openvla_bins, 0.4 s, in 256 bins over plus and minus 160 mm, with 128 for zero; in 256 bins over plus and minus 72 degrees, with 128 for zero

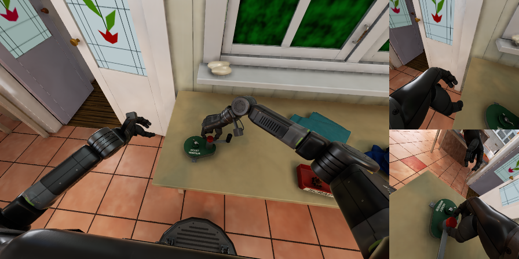R 69 38 702, 0 62 79, -99 -10 8, 13, tips 15 26 124, 16 64 125, 7 45 62, -10 43 56, -22 42 51. L -188 0 656, 55 22 80, 51 68 -53, 43, tips 15 -18 124, 24 -76 125, 6 -75 125, -10 -40 66, -22 -39 60. Base. Head 7 51. Camera 680, 0 -62 -79

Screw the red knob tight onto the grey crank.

128 132 133 128 128 128 0 128 128 128 128 128 128 128 128 128 128 128 128 128 128 128 128 128 128 128 128 128 114 128 128 128 128 128 128 128 128 128 128 128 128 128 128 128 128 128 128 128 128
